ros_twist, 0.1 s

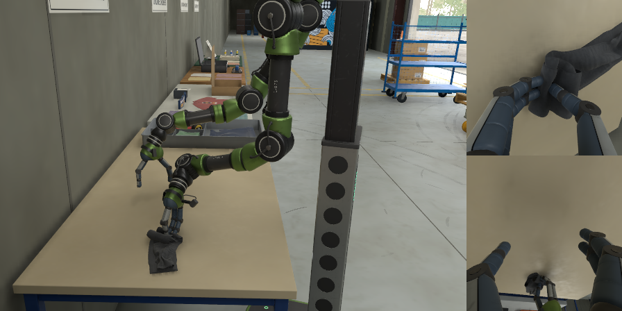R 581 80 912, -16 17 -97, -72 -69 0, 110, tips 0 -64 145, 12 63 147, -12 63 147. L 402 320 843, 3 31 -95, 9 95 31, 10, tips 0 15 146, 12 -10 147, -12 -13 147. Base. Camera -188 1463 1556, 29 -90 -32, -95 -31 2

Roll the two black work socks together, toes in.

right_twist: {linear: {x: 0.000, y: 0.000, z: 0.000}, angular: {x: 0.00, y: 0.00, z: 0.00}}
right_gripper: {position: 0.110}
right_thumb: {thumb_x: 0.000, thumb_y: 0.000, thumb_z: 0.000}
right_index: {index_x: 0.000, index_y: 0.000, index_z: 0.000}
right_middle: {middle_x: 0.000, middle_y: 0.000, middle_z: 0.000}
left_twist: {linear: {x: 0.000, y: 0.000, z: 0.000}, angular: {x: 0.04, y: 0.01, z: 0.00}}
left_gripper: {position: 0.000}
left_thumb: {thumb_x: 0.000, thumb_y: 0.000, thumb_z: 0.000}
left_index: {index_x: 0.000, index_y: 0.011, index_z: 0.001}
left_middle: {middle_x: 0.000, middle_y: 0.014, middle_z: 0.002}
cmd_vel: {linear: {x: 0.000, y: 0.000}, angular: {z: 0.00}}
